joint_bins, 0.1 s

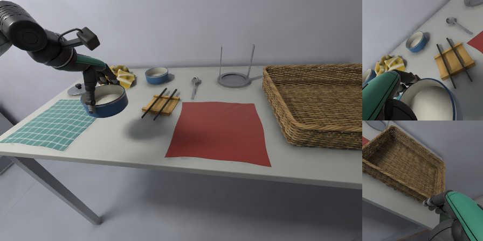R joints 126 100 -67 126 -83 94 -154, 391 -378 242, 0 0 -100, 100 1 0, 96, tips 15 -12 123, 21 106 124, 4 106 125, -13 107 122, -28 104 102. L joints -34 90 69 120 76 -80 39, 497 386 148, 0 1 -100, -98 -18 0, 96, tips 15 21 119, 22 -112 122, 4 -110 125, -13 -105 122, -28 -101 104. Torso joints 145. Base. Head 20 26. Camera 201 32 370, 70 31 -64, 33 -94 -9

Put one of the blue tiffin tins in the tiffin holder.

128 128 128 128 128 128 128 255 128 128 128 128 128 128 128 128 128 128 128 128 128 128 128 130 136 128 129 131 126 137 255 128 128 128 128 128 128 128 128 128 128 128 128 128 128 128 128 128 128 128 128 128
